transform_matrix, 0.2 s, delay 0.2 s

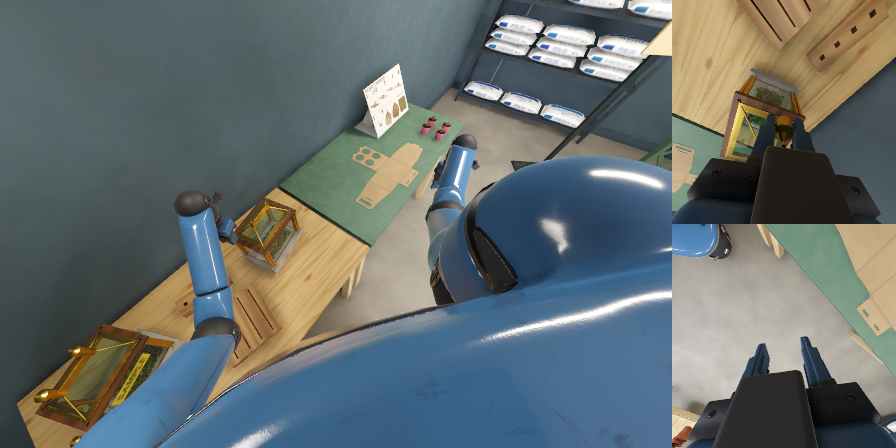R 443 -690 245, 0 0 -100, 98 -20 0, 46. L 580 117 292, 12 -2 -99, 62 78 6, 26. Base. Camera 92 -32 957, 48 -25 -84, -46 -89 0
right matrix: 0.201 0.980 0.002 0.443 0.980 -0.201 -0.002 -0.690 -0.001 0.002 -1.000 0.245; gripper: 0.046
left matrix: -0.775 0.621 0.117 0.580 0.624 0.781 -0.017 0.117 -0.102 0.060 -0.993 0.292; gripper: 0.026
base: 0.000 0.000 0.000

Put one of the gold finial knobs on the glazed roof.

right matrix: 0.200 0.980 0.001 0.443 0.980 -0.200 -0.001 -0.690 -0.001 0.001 -1.000 0.245
left matrix: -0.861 0.508 0.028 0.625 0.508 0.861 -0.009 0.048 -0.029 0.006 -1.000 0.312; gripper: 0.000
